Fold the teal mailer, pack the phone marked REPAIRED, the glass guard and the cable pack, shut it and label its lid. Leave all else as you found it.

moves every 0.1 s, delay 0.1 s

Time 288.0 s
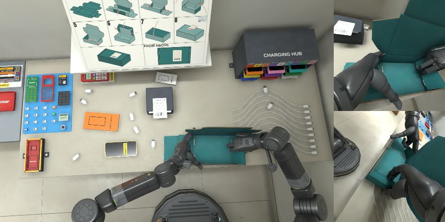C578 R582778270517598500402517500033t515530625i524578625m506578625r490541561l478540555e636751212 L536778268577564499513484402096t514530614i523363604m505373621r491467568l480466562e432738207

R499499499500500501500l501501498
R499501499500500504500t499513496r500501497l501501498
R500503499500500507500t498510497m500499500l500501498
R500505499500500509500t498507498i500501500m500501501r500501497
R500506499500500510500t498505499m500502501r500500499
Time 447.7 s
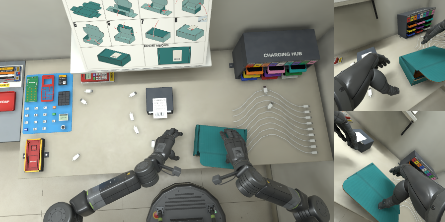C578 R560756269498599514486486598096t516489622i521606624m504606625r487607622l472604603e632744209 L513761271545589501485509401083t515502624i521404626m504405625r487404622l473407608e418717208

R498520496t502502501 L499502518504535516500
R499515497498500500500 L500502517504535515500
R500509498t501502500 L500502516503535515500
Rt503501500 L500502514503534515500
R500500499t502501500 L500502513504533515500
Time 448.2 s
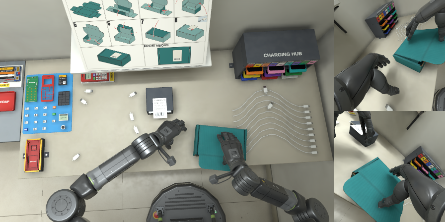C578 R559765267498599510486490598096t516490623i521606624m504606625r487607622l472604603e632745207 L511763280518598488433503425083t515502624i521404626m504405625r487404622l473407608e426705220

Rt500502500 L500502513504532514500
Rt498502500 L500502512504530513500
Rt502501501 L500503511503527512500
Rt502501501 L500502510503525511500
L503502511503521510500
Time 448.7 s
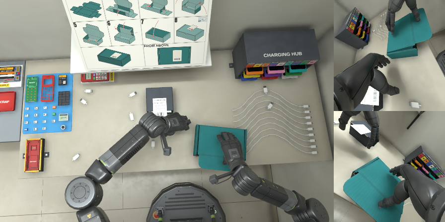C578 R559765267498599510486490598096t516491622i521606624m504606625r487607622l472604603e632746207 L510765287490599491406487467083t515502624i521404626m504405625r487404622l473407608e439704229

Rt501501500 L514501513502513506500
Rt498501500 L527502515
Rt502501500 L538502515
Rt501501500 L543502515e549500512
Rt500501500 L547501513e553499510
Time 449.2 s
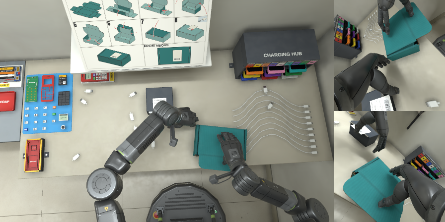C578 R559765267498599510486490598096t517491623i521606624m504606625r487607622l472604603e632746207 L518766294480598496403479485083t515502624i521404626m504405625r487404622l473407608e456705236

Rt497501500 L548500511e556498507
R499499499t502500500 L549500505
Rt502500500 L546499501
Rt499501500 L543499497
Rt502500501 L534499496
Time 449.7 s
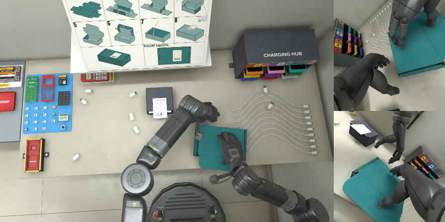C578 R559765267498599510486490598096t517491622i521606624m504606625r487607622l472604603e632746207 L541767298479598496403479485083t515502624i521404626m504405625r487404622l473407608e481704238

Rt501500500 L520499496
hold
hold
Rt497500500
Rt502500500
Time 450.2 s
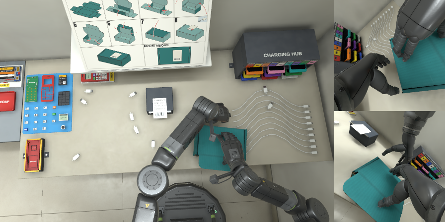C578 R559765267498599510486490598096t517491623i521606624m504606625r487607622l472604603e631746207 L551767298479598497403479485083t515502624i521404626m504405625r487404622l473407608e491704237

Rt501500500
hold
R500498498
Rt499500500
Rt497500500
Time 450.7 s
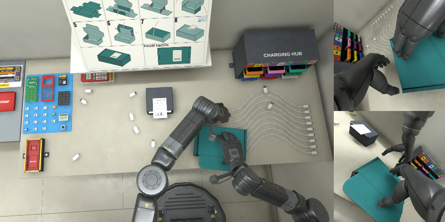C578 R559765267498599510486490598096t518491622i521606624m504606625r487607622l472604603e632746207 L551767298480598497403479485083t515502624i521404626m504405625r487404622l473407608e491704237

Rt498497501
Rt496497501
Rt498497500
Rt502497499 L500501498500501500500
Rt501497499 L501504496500502500500
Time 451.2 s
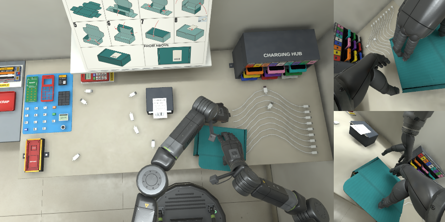C578 R559765267498599510486490598096t515489623i521606624m504606625r487607622l472604603e632745207 L550767298480598497403479485083t515502624i521404626m504405625r487404622l473407608e490704237

L502506494500504500500
L502506494500504500500
L502506494500504500500
L501507494500503500500
L500508494
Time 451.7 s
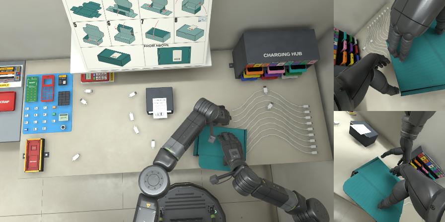C578 R560765267498599510486490598096t516487623i521606624m504606625r487607622l472604603e632745207 L552770296479598498403479491083t515502624i521404626m504405625r487404622l473407608e492706237

Rt499500500 L499510494500501500500
R498501496499503500500 L499507495
R496503492497507499500 L499503497
R496508490496507499500t500500499
R497512491497504499500
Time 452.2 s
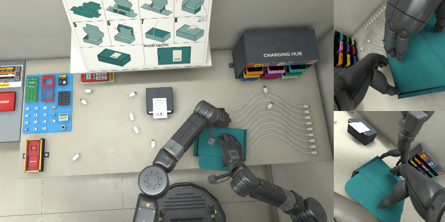C578 R559765265499600508491492599096t514488623i521606624m504606625r487607622l472604603e630746207 L552773294479598498403479492084t515503624i521404626m504405625r487404622l473407608e491708237

R499515491502501500500
R499513491509500501500
R499511491514500501500t501501500
R499510493517500501500t502502501 Li501500499
R500511496517500501500t502503501
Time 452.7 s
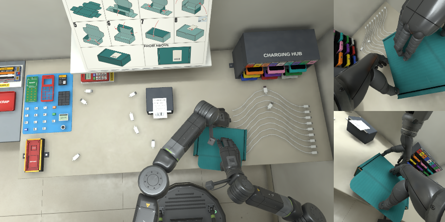C578 R559771262498598518493482598096t514489622i521606624m504606625r487607622l472604603e631750201 L552773294479598498403479492084t515503624i521404626m504405625r487404622l473407608e491708237

R500511497516500501500t503504502 Lt501499501
R500511496516500500500t503504501e509505478 Li501500500
R499510492517500501500t503502501e508506477
R499508493514500501500t502501500
R500504498509500500500 Lt501498500
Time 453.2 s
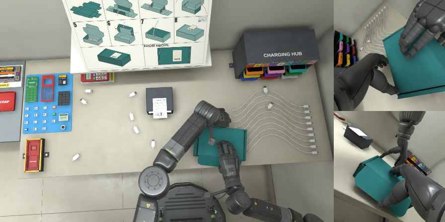C578 R559775260497591542493458591096t516491623i521606624m504606625r487607622l472604603e635753191 L552773294479598498403479492083t515503625i521405625m504405625r487404622l473407608e492708237

R500500503505500500500
R500499504503500500500t499502500
Rt498503500 Li502500501
R500498502
Rt497503501
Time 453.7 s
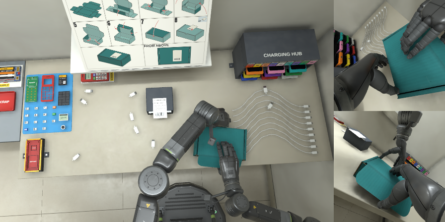C578 R558776260496588546493453588096t518489622i521606624m504606625r487607622l472604603e636754188 L552773294479598498403479492083t515502624i521404625m504405625r487404622l473407608e491708237

hold
Rt497503501
hold
Rt497505501
Lt502498500
hold
hold
Li502502500
Lt501498501
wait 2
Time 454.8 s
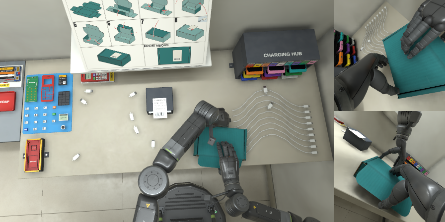C578 R559776260496588547494453588096t515489622i521606624m504606625r487607622l472604603e636754188 L552773294479598498403479491083t515503624i521404625m504405625r487404622l473407608e491708237

hold
R501496503502500500500t498510503i500497501m500498500r500497500l500497502
R501494504504500500500t499508502i500492501m500492500r500491500l500493504
R502493506505500500500t500508502i500489501m500488500r500488500l500490505
R502491508t500507502i500488500m500488500r500488500l500490504
R502489509i500495500m500488500r500488500l501490503 Lt501498500
R501487509t499515503i500499501m500501500r500497500l501500500
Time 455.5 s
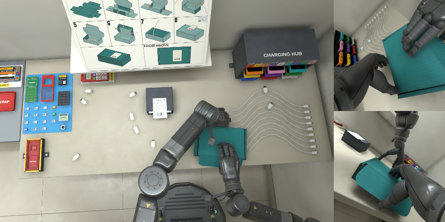C578 R559775261496587550494450586093t516487622i521596625m504596625r487595622l472594608e636753187 L552773294479598498403479491083t515502625i521404625m504405625r487404622l473407608e491708237

R501486509t500532504i499495501m500501500l500503499
R501485508502500500500t500545502i499486501m500499500
R501482507504500500500t501541501i499483501m500492500 Li503502500
R501483506505500500500t502531498i499479500m500488499r500499500l500499501
R501485507t502523497i499477500m500486499r500496500l500497501 Li502501501
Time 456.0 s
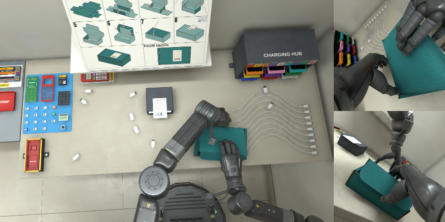C578 R560768264495585553493447585070t514510626i521594626m504594625r487592622l472593608e637752190 L552773294478598498403478491084t514503624i521405625m504405625r487404622l473407608e492708237

R502487510t501522496i499477499l500496501 Lt503496501i502501501
R502490515t500526495i500479498m500490499r500495500l500496501e501493513
R502494518i500480498m500492499r500495500l500498500
R503496519500500499500t501533495i500482498m500493499r500495500l499499499 Lt505496501
R502498518t502538494r500495500l499498499
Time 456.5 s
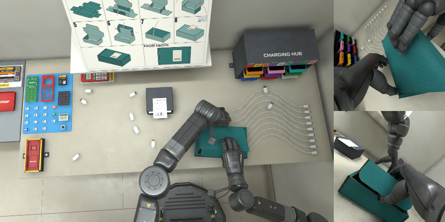C578 R560764269495584554494446584064t515503624i521582626m504582625r487586622l473584610e637750193 L552773295478598498403478491084t513503624i519404625m504405625r487404622l473407608e492708237

R502499515t503541494m500496500r500496500 Lt506496501i505502500
R501500512t504540495i499489498m500498500r500497500
R501500510t504538496i499491499m500499500 Lt507496501
Rt504536497i500492499 Li508503501
R501500509t504535497i500493499m501500500 Li509503501
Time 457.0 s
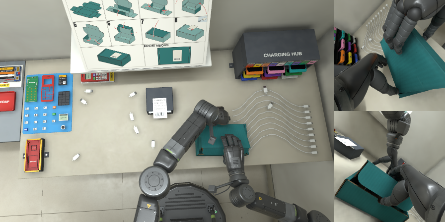C578 R561764272495585553493447585064t512499624i521578625m504579624r488581622l472582610e637750195 L551773296478597499403478489083t513502624i516404625m503405625r487404622l473406607e492708237

R501500509502501500500 Lt508496501
Rt504537497 Li510503502
Rt504538496m500499500 Lt508496501i511503502
R500499507t502519500i500496500
R500498504503499500500t501500500i500500501m499500500 Li512505501
